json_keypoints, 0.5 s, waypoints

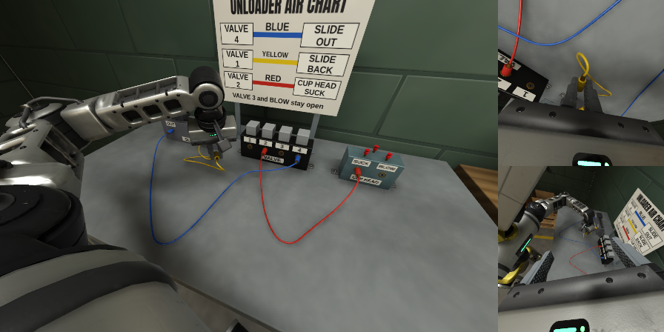R 335 -103 483, -6 89 -46, 87 28 41, 110. L 394 367 90, 20 22 -95, -74 68 0, 13. Base. Head 35 39. Camera 110 49 387, 63 45 -63, 58 -82 0
{"right": {"points": [343.2, -209.7, 537.2, 279.1, -121.1, 455.6, 391.8, -85.2, 509.5]}, "left": {"points": [370.6, 340.6, 204.3, 382.3, 378.6, 89.9, 406.6, 356.2, 89.7]}, "base": [0.0, 0.0, 0.000], "head": [0.616, 0.687]}

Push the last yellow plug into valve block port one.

{"right": {"points": [343.2, -210.0, 537.0, 279.0, -121.4, 455.5, 391.7, -85.5, 509.4]}, "left": {"points": [447.0, 315.5, 179.6, 478.7, 334.8, 65.0, 484.2, 315.5, 65.1]}, "base": [0.1, 0.0, 0.000]}
